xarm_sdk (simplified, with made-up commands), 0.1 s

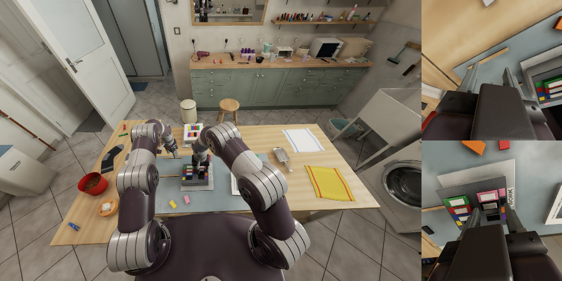R 444 40 99, 1 1 -100, 0 -100 -1, 56. L 574 238 79, -1 1 -100, -62 -78 0, 56. Base. Camera 22 -1 858, 65 -2 -76, -3 -100 0
right.set_servo_cartesian([444.3, 40.4, 99.0, -179.5, -0.5, 0.2])
right.set_gripper_position(503)
left.set_servo_cartesian([574.4, 238.0, 78.9, -179.9, 0.5, -38.6])
left.set_gripper_position(503)
base.move(0.0, 0.0, 0.0)

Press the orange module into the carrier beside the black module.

right.set_servo_cartesian([468.3, 1.5, 113.8, -179.5, -0.2, -1.7])
left.set_servo_cartesian([574.4, 237.8, 78.9, -179.9, 0.6, -38.6])
base.move(-0.1, 0.2, 0.0)
